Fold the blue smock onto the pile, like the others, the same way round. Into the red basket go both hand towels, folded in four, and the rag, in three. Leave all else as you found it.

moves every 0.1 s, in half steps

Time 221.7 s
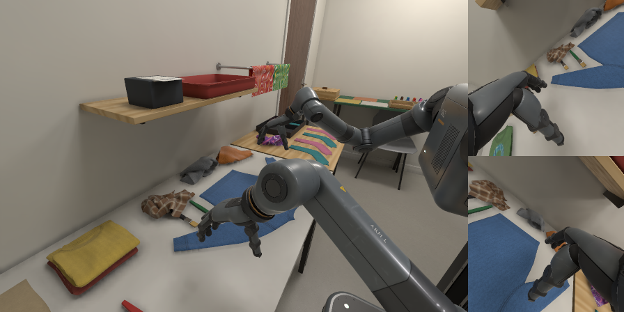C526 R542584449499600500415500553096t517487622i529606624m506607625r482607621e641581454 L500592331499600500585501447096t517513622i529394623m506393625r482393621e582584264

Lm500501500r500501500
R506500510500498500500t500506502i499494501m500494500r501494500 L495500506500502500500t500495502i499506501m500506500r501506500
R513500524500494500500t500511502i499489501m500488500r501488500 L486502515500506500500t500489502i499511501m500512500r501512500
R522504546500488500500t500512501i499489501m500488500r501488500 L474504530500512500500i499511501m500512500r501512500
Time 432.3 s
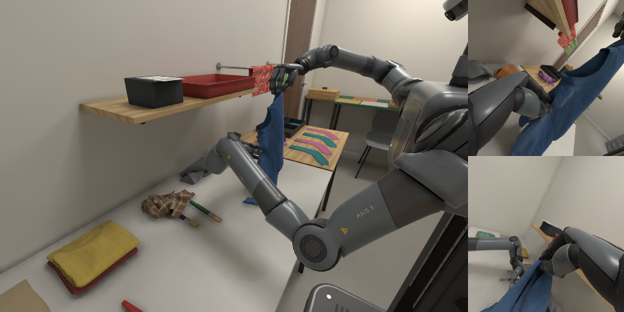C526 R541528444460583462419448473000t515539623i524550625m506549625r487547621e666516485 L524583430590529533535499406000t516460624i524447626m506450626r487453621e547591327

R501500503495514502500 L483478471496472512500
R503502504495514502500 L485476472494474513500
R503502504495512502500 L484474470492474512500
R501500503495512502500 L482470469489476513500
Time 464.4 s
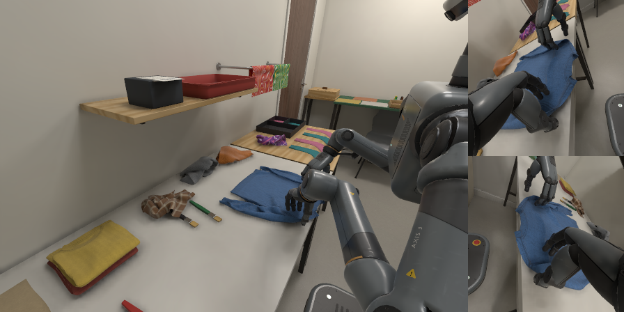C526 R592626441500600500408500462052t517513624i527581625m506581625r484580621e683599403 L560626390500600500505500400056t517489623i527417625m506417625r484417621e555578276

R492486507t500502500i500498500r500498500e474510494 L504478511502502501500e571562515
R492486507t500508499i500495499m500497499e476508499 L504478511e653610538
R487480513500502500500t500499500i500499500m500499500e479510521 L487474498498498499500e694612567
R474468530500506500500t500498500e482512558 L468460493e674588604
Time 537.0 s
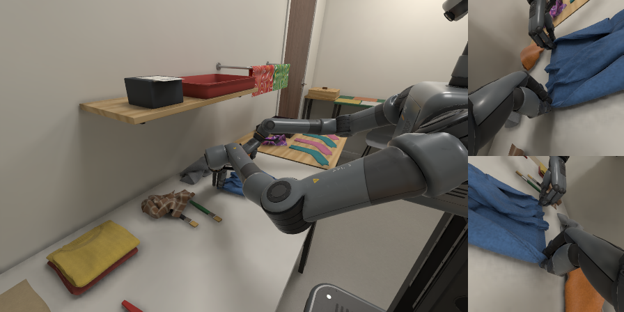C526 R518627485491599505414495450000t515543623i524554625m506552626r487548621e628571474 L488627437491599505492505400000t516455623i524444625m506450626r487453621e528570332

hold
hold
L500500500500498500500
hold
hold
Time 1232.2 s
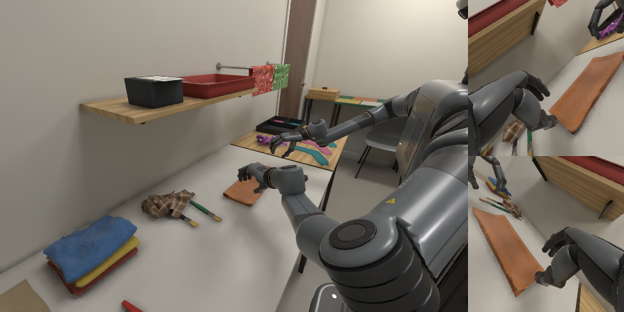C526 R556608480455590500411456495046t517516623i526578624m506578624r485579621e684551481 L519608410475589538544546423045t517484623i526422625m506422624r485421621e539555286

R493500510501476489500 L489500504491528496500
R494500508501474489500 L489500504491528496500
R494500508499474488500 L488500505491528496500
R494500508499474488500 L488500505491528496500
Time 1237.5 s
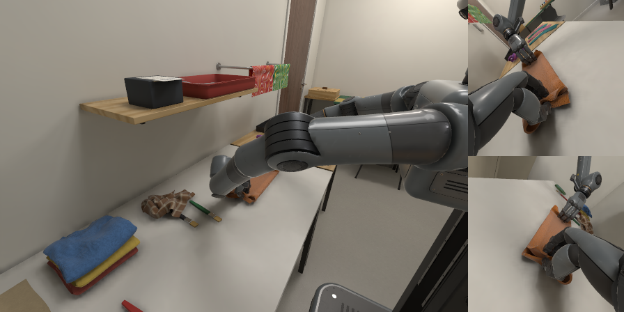C526 R547629482496600493449492415000t518547617i525564623m506562622r486566621e635553483 L510630422505600507449509415003t519455617i525436623m506434623r486433621e525537334

Rt501503500i499489498m500497501 Lt500493498i499511497m500507499r501506500
R500508500t500497502i499492499m500499501r500495500 L498508499t500499501i499508499m500505500r500505500
Rt500494503i500495499r500495500 Lt499503502i500505499r500504500
Rt500494503i500496499m500500501 Lt499505503i500504500m500503500r500504499
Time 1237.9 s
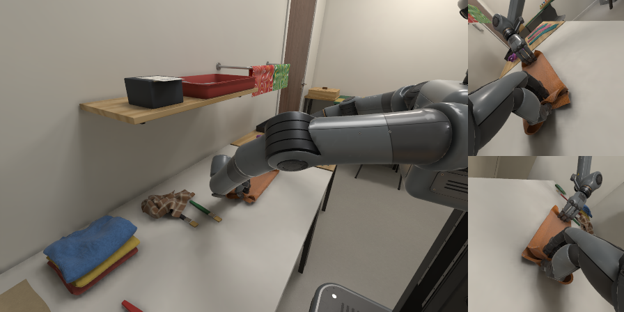C526 R547629482495600493449492414003t517542619i525562624m506561623r486561622e635553483 L510630422504600507449509415005t518458620i525437624m506436624r486438622e525537335

Rt500493503i500498500 Lt499506503i500502500
Rt500494502i500499500m500501501 Lt499506502i500501500
Rt500494502r500498499 Lt499505501m500502500r500503500
Ri500500501m500502501
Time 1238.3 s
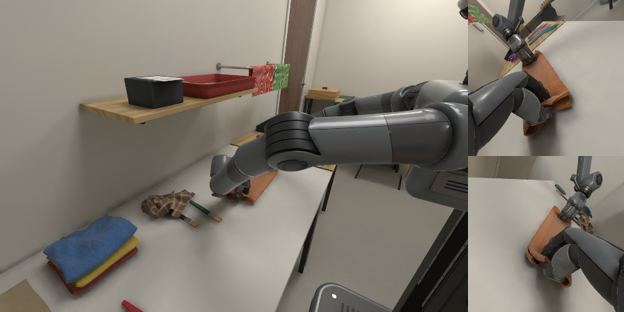C526 R547629481495600493449492414009t517535622i525562624m506561623r486559621e635553483 L511630422505600507449509415011t517465622i525438624m506436624r486441621e525537335

Rt500497501 Lt500503501
Ri500501500 Li500500501
Rt500498501r500498500 Lt500502501
hold
Li500499500
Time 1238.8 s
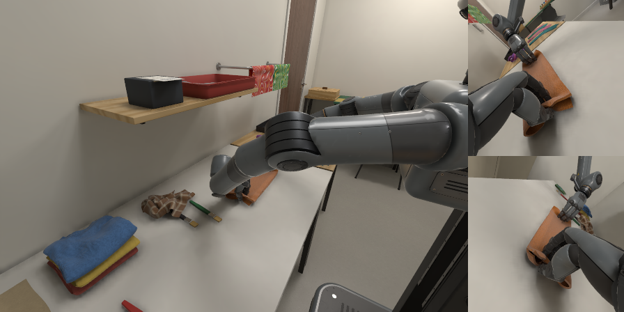C526 R547629482495600493449492415013t517533623i525562624m506561623r486558621e635553483 L511630422505600508449509415014t517468623i525438624m506436624r486442621e525537335

Ri500500501
hold
Rm500501501
hold
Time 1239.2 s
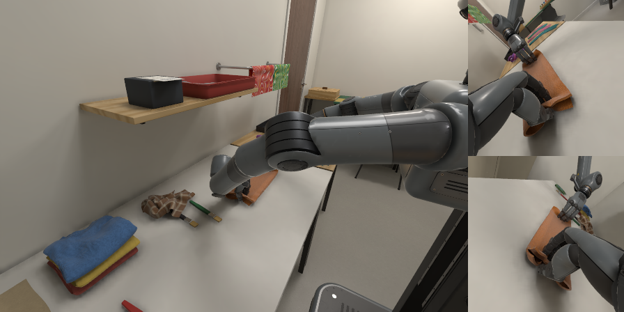C526 R547629482495600493449492415013t517532623i525562625m506561624r486558621e635553483 L511630422504600508449509415014t517468623i525438624m506436624r486442621e525537335

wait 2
Rt500502500i500499500m500500501 Lt500499500i500501500
Rt501513496i499493498m500497499 Lt501487496i499507498m500505499
Rt503527489i499485494m500493497r500499500 Lt503474489i499514495m500509497
R501508503t506537480i498478490m500489495r500498500 Lt505464481i498521491m500513495r500501500
R503508504 Li498521491
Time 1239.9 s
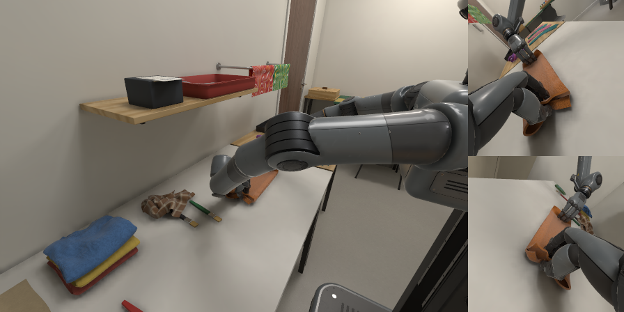C526 R547629481495600493449491414001t517542621i525560624m506560623r487557621e635553483 L511630422505600508449509415004t517459621i525440624m506438624r486442621e525537335

Rt505529483
Rt505529483i498478491m500489496 Lt505470483m500512495r500502500
Li498521491m500513495
R503510504t505530483r500498499 Lt505470483
Ri498477490m500488495 Lt505469483i498522491r500502499
Rt505531482r500497500 Lm500513495
Lr500503500
Lt505468482i498523490m500514495r500503500
Rr500498499
Lr500503499
R503508504 Lm500514494
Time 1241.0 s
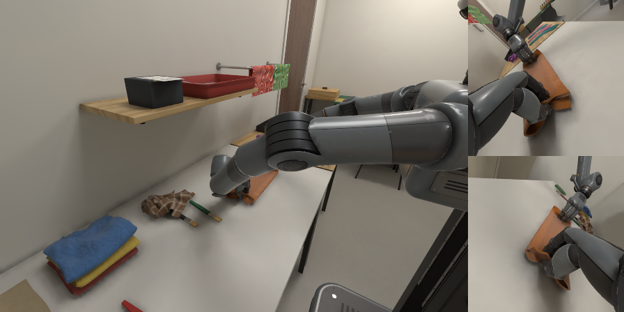C526 R547629481495600493449491414000t517542621i525560624m506559623r487555621e635553483 L511630422505600508449509415002t517459621i525441624m506440624r487444622e525537335

R501502503 L496504498t506467481r500503499
R499496502 L498496499
R498482499i498477490 L501484503
R497470496 L502470505
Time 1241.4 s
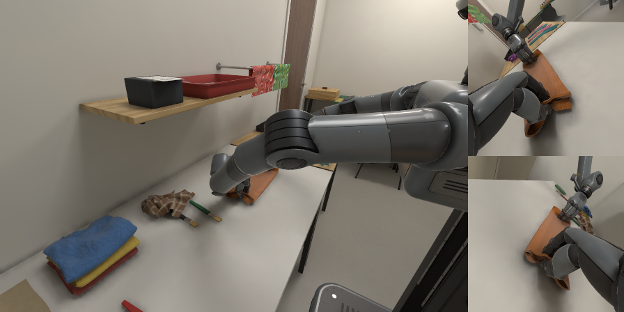C526 R546627481496600493449492414000t517543621i525559624m506558623r487555621e635552484 L511629422505600507449508415002t517459621i525441624m506440624r487445622e525535334

R496462494 L505460509499500502500
R497460492 L505458507
R497460492 L506460505
R496462494 L504462506
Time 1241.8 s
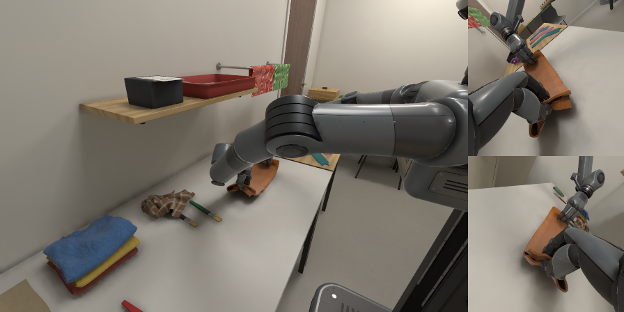C526 R546619480496600494449492414000t516542621i525559624m506558623r487554621e637547485 L512620424504600507449508414002t517459621i525441624m506440624r487445621e525529334

R496462494 L504462506
R498460495 L504460504
R499460493 L505460503
R499462493 L505460503
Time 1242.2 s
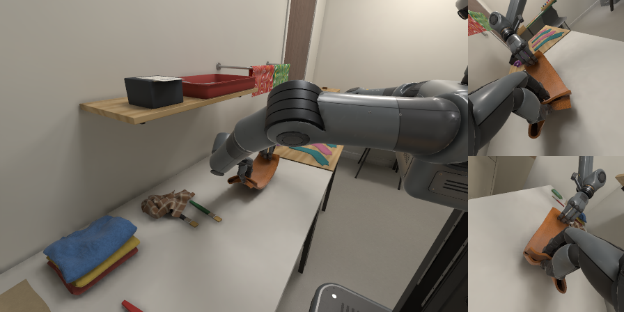C526 R545611478496600494449492414000t516542621i525559624m506558623r487554621e638543487 L513612425504600507449508414002t517459621i525441624m506440624r487445621e525523333

R499462493 L504460504
R498462495501500498500 L503462504498502499500
R500462496 L504460502
R500462496 L504460502
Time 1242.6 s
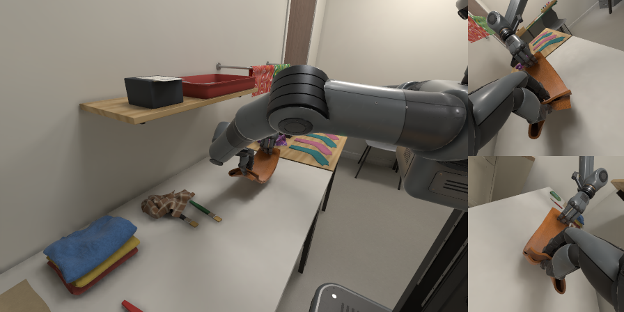C526 R545603477497600494449493414000t516542621i525559624m506558623r487554621e639539487 L513603426504600506448507415002t517459621i525441624m506440624r487445621e526517332

R502468496 L504466500
R501476498 L504476500
R501486498 L502488501
L499494502
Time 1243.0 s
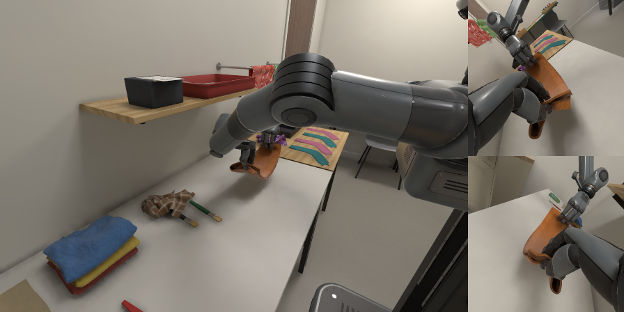C526 R545597476497600494449493414000t516542621i525559624m506558623r487554621e640536488 L514598426504600506448507415002t517459621i525441624m506440624r487445621e526514331

R500500500500502500500
hold
hold
hold
hold
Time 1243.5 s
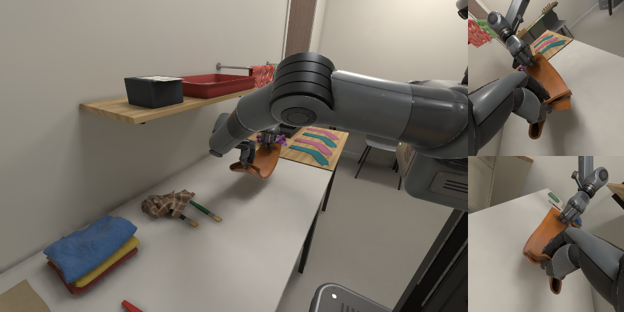C526 R545597476497600494448493415000t516542621i525559624m506558623r487554621e640536488 L514597426504600506448507415002t517459621i525441624m506440624r487445621e526514331

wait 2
R500500500
R503496499 L503494499
R507484499502500501500 L508484497501500503500
R514470498 L514470498
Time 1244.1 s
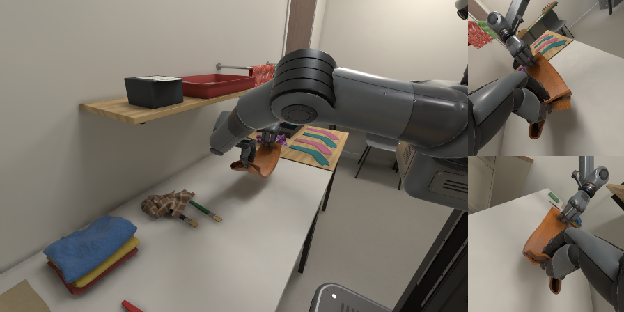C526 R546595476496600495448494415000t516542621i525559624m506558623r487554621e641536488 L515595426503600506448507415002t517459621i525441624m506440624r487445621e526513330

R520456496501500503500 L521456497
R524446496501502503500 L523446498501502503500
R521444499501502503500 L522444500
R517444502501502503500 L518444504501502503500
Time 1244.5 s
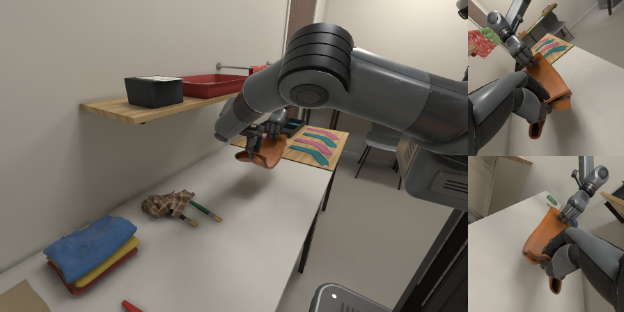C526 R551584476494600496447493415000t516542621i525559624m506558623r487554621e648530489 L520584426501600507447506415002t517459621i525441624m506440624r487445621e528505327

R513442506501500503500 L513444509501502503500e513464497
R511442510502500501500 L511444510502502501500e514464498
R509444509502500501500 L508442511502500501500
R509442509 L508442511
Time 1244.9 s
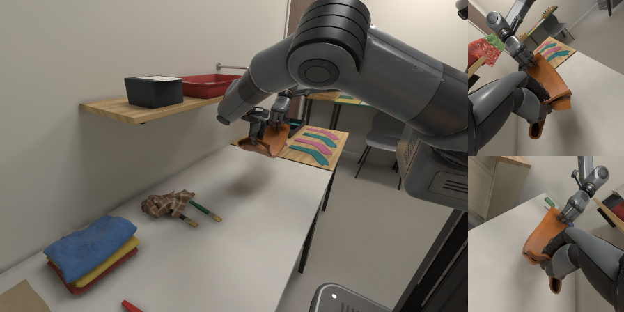C526 R553572478493600497447493415000t516542621i525559624m506558623r487554621e652525489 L522572428500600508447507416002t517459621i525441624m506440624r487445621e531498327

R508442511501500503500 L508442511501500503500
R507444512 L507442512
R509444513 L509442513502500501500
R508448511502500501500 L507448512502500501500
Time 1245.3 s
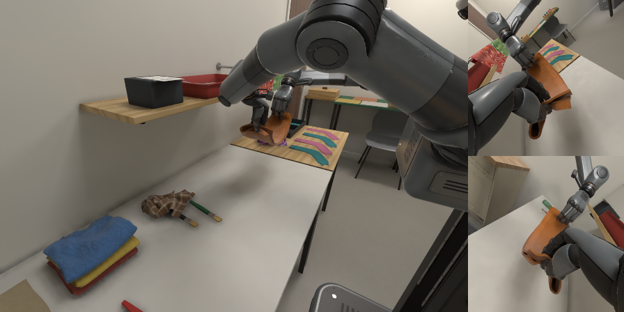C526 R555559480491600497447493415000t516542621i525559624m506558623r487554621e653521489 L524559431499600509446507416002t517459621i525441624m506440624r487445621e533492327

R505460507 L505458509
R503474504 L504472504
R501488503
L499498502
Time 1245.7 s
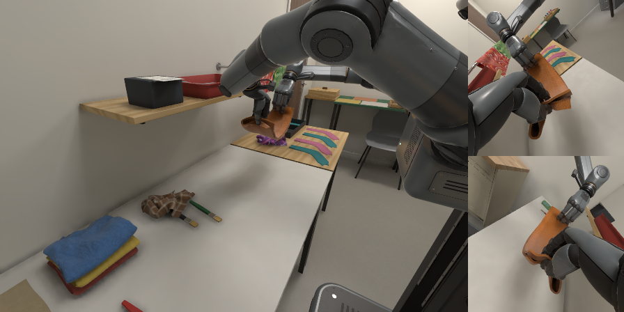C526 R555555481491600498447493415000t516542621i525559624m506558623r487554621e654519489 L524555431498600509447507416002t517459621i525441624m506440624r487445621e535490327

hold
hold
L501500498
R501498498 L501498498
R501490498e503486499 L501492498e501488498
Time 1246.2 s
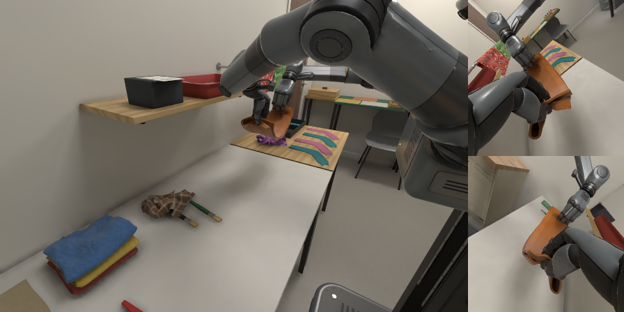C526 R555555481491600498447493415000t516542621i525559624m506558623r487554621e654519489 L524555432498600509446507416002t517459621i525441624m506440624r487445621e535490327

R500482500e503476499 L500482500e500478500
R502472501e503468499 L500472500501500503500e500470500
R503466499e502464501 L500464500e500466500
R501456498e500458500 L501456498500500500500e500458500
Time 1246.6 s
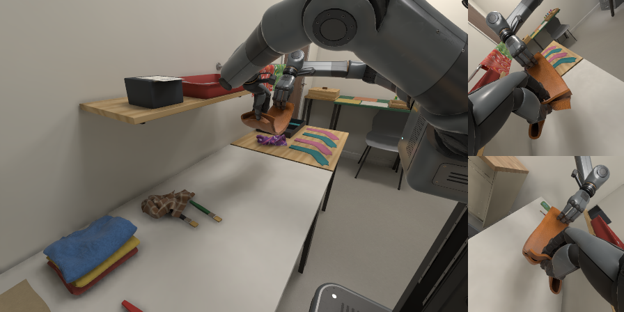C526 R556549481491600498447493415000t516542621i525559624m506558623r487554621e654513489 L524549432497600509446507416002t517459621i525441624m506440624r487445621e535484327

R500448500e500454500 L501450498e502454501
R500446500e500454500 L500446500e503454499
R500452500e500458500 L500452500e500456500
R500454500e500456500 L500454500e500456500
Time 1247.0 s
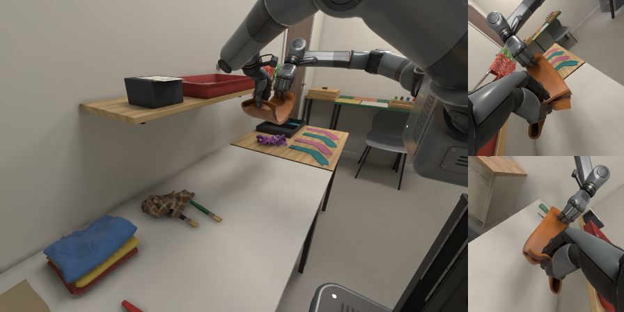C526 R555538481491600498447493415000t516542621i525559624m506558623r487554621e654503489 L524538432498600509447507416002t517459621i525441624m506440624r487445621e535474327

R500456500e500456500 L501458498e500456500
R500456500e502456501 L500458500e500456500
R501458498e502456501 L500456500e500456500
R501456498e502456501 L500456500e500456500
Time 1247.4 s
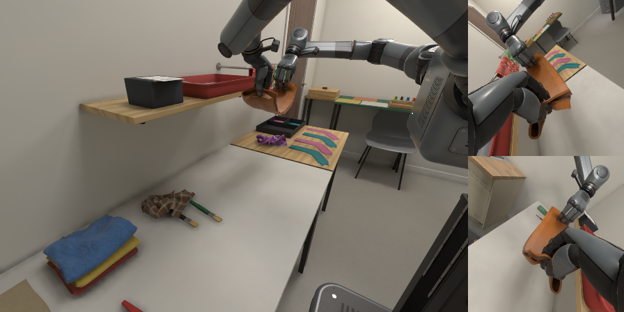C526 R555528481491600498447493415000t516542621i525559624m506558623r487554621e654493489 L524528432498600509447507416002t517459621i525441624m506440624r487445621e535464327

R500454500e500456500 L501454498e500456500
R500458500e500458500 L501458498e500458500
R500462500e502460501 L500460500e500460500
R500460500e502458501 L500460500e500458500
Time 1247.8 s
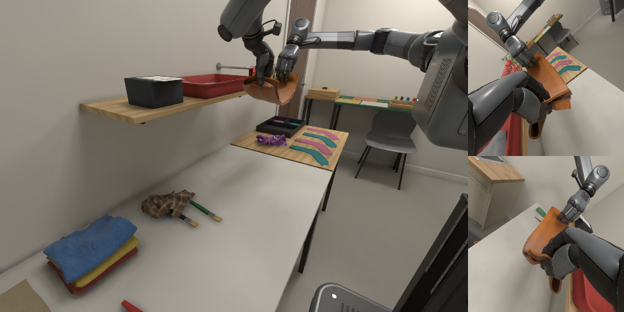C526 R555519481491600498447493415000t516542621i525559624m506558623r487554621e654484489 L524519431498600509447507416002t517459621i525441624m506440624r487445621e535455327

R500456500e502456501 L500456500e500456500
R500454500e500456500 L500456500e500456500
R501456498e500456500 L501456498e500458500
R501458498e502458501 L501458498e500458500
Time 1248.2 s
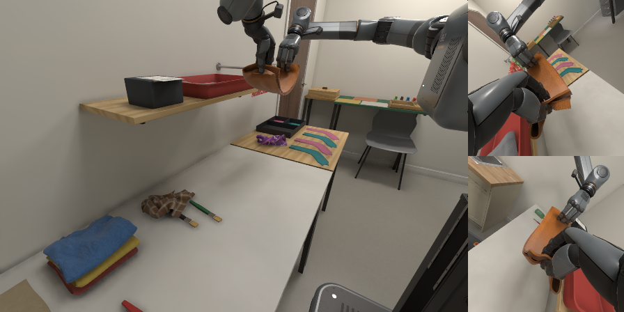C526 R555510481491600498447493415000t516542621i525559624m506558623r487554621e654475489 L524510432498600509446507416002t517459621i525441624m506440624r487445621e535446327

R500456500e502458501 L500456500e500456500
R500456500e500456500 L500456500e500456500
R500458500e500456500 L500458500e500456500
R500456500e502456501 L501456498e500456500
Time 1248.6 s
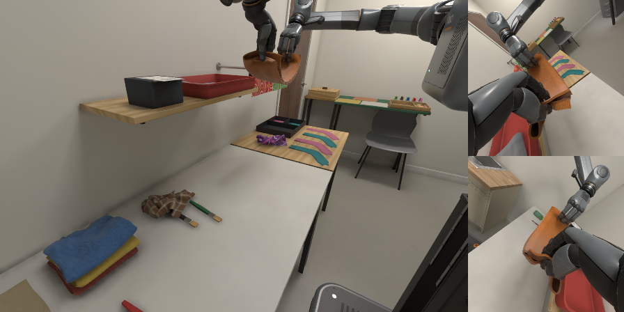C526 R555501481491600498447494415000t516542621i525559624m506558623r487554621e654465489 L524501432498600509447507416002t517459621i525441624m506440624r487445621e535436327

R500454500e502454501 L501454498e500454500
R501456498e502456501 L500458500e500456500
R501464498e502458501 L500466500e499460502
R500474500e502466501 L500474500e497468501
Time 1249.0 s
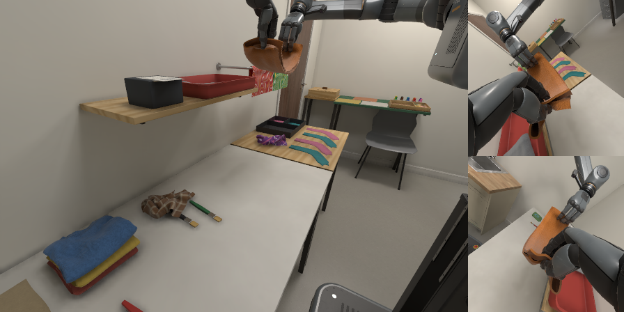C526 R555492481491600498447494415000t516542621i525559624m506558623r487554621e654456489 L524492431498600509446507416002t517459621i525441624m506440624r487445621e535427327

R500484500e502480501 L500484500e500482500
hold
hold
L500496500
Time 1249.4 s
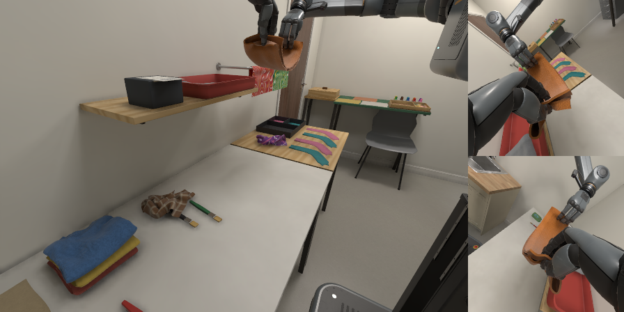C526 R555490481491600498447494415000t516542621i525559624m506558623r487554621e654453489 L524490432498600509446507416002t517459621i525441624m506440624r487445621e535425327

hold
hold
hold
B501500500
B508500500
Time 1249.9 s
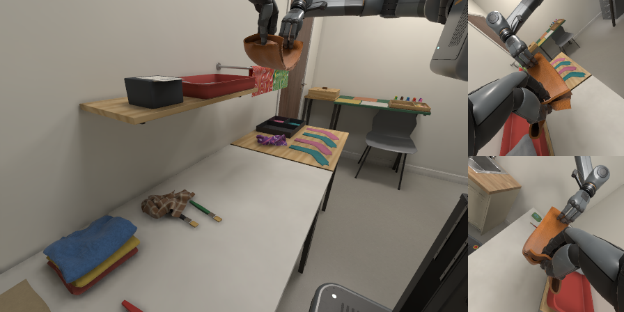C526 R555490481491600498447494415000t516542621i525559624m506558623r487554621e654453489 L524490432498600509446507416002t517459621i525441624m506440624r487445621e535425327

B519500500
B532500500
B542500500
B550500500
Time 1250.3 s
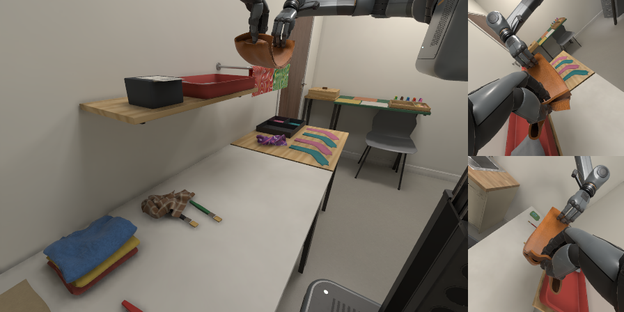C526 R546489487490600498447494415000t516542621i525559624m506558623r487554621e643453495 L515489437497599510446507416002t517459621i525441624m506440624r487445621e525425334

B554500500
B553500500
B549500500
B542500500
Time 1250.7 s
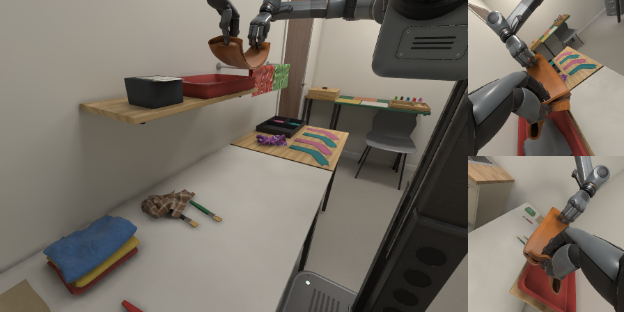C526 R525490500491600498447494415000t516542621i525559624m506558623r487554621e624453507 L493490450498600509447507416002t517459621i525441624m506440624r487445621e505425346

B533500500
B520500500
R506496496 B508500500
R509494495501500503500
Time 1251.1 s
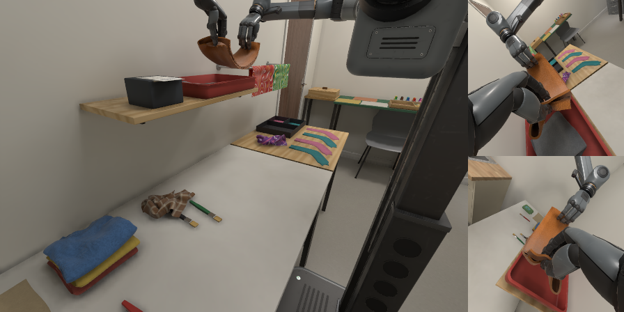C526 R516490505492600498447494415000t516542621i525559624m506558623r487554621e616453512 L484491456498600509447507416002t517459621i525441624m506440624r487445621e497425351

hold
hold
hold
hold
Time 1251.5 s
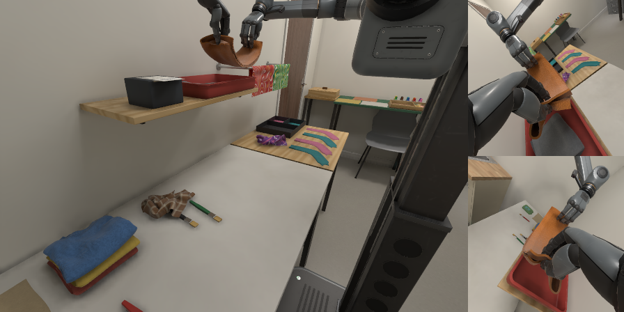C526 R518489504490599498447493415000t516542621i525559624m506558623r487554621e616453512 L487489454498600510446507416002t517459621i525441624m506440624r487445621e497425351

hold
hold
R504498497
hold
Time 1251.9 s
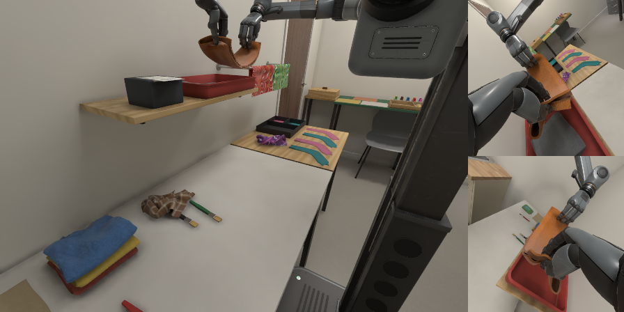C526 R517490505490600498447493415000t516542621i525559624m506558623r487554621e616453512 L486490455498600509447507416002t517459621i525441624m506440624r487445621e497425351

hold
hold
hold
R496500504 L492502507
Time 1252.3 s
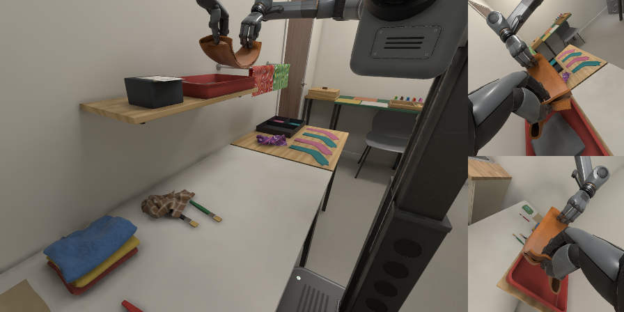C526 R517490505490600498447493415000t516542621i525559624m506558623r487554621e616453512 L486490455498600509447507416002t517459621i525441624m506440624r487445621e497425351

R493496505 L488504514
R492494507 L483506521
R490494511 L480508528
R487494513503500499500 L479514530
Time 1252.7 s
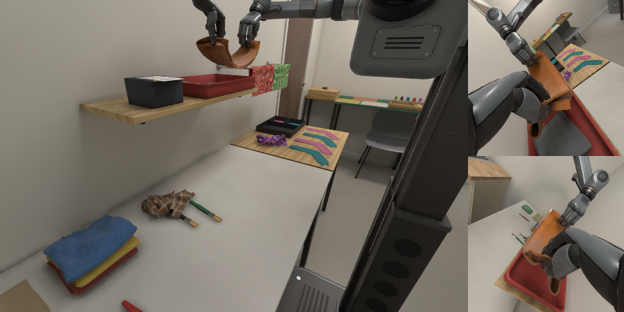C526 R516489506490600498447493415000t516542621i525559624m506558623r487554621e614454512 L483491459498600509447507416002t517459621i525441624m506440624r487445621e496427356

R487492513 L480516532
R487492513 L482520531
R489492513 L490522529
R491490513501500498500 L498526526
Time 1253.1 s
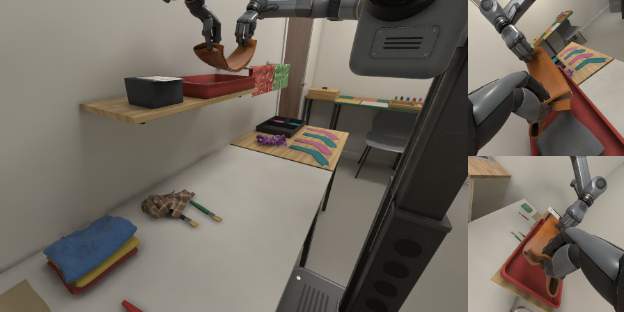C526 R513487509491600499447494415000t516542621i525559624m506558623r487554621e610454512 L479495466498600509446507416002t517459621i525441624m506440624r487445621e495432363

R493488514 L503528526502500501500
R491490513503502499500 L506530523
R493490514 L509532522
R493490514 L507532521
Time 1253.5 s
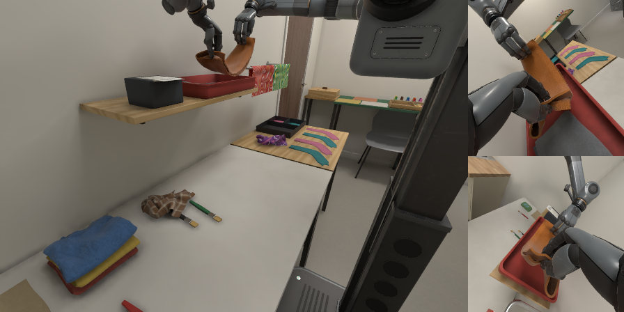C526 R511485513492600500447496416000t516542621i525559624m506558623r487554621e607453511 L480502471498600510446507416002t517459621i525441624m506440624r487445621e495436368

R493488514 L507534521
R496488513503500499500 L510534521
R497488514 L511534519
R497488514503500499500 L513532520
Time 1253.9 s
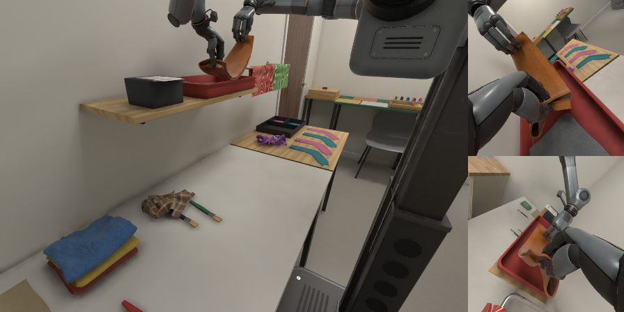C526 R510483516492600501446497416000t516542621i525559624m506558623r487554621e604453511 L482509476498600510446507416002t517459621i525441624m506440624r487445621e495441373

R500488513 L513532520
R500488513504500497500 L513532520
R499490515 L513530520
R499498511 L514532520498500499500
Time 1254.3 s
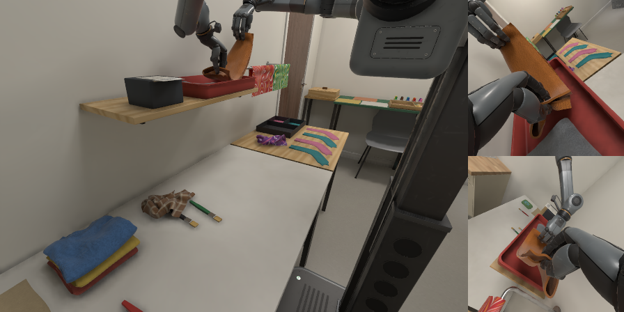C526 R510480519493600503446499416000t516542621i525559624m506558623r487554621e601452510 L484516480498600510446507416002t517459621i525441624m506440624r487445621e495445377

R500506504503500499500 L513530520
R501510503 L510526516
R502508501 L508518511501500498500
Ri498477490 L506508505
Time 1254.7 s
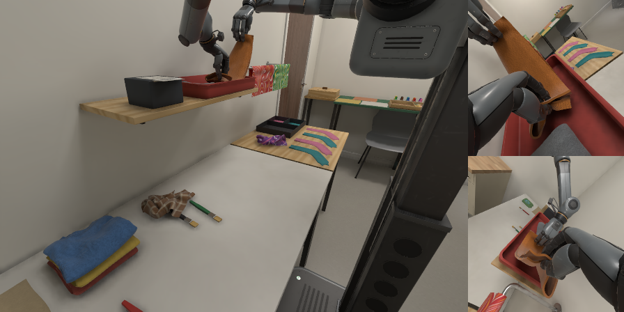C526 R510482520494600504446500416000t516542621i525559624m506558623r487554621e601452510 L487522484499600509447507416002t517459621i525441624m506440624r487445621e496450381

hold
Rt506532482r500499500
Rm500488495
Ri498477489
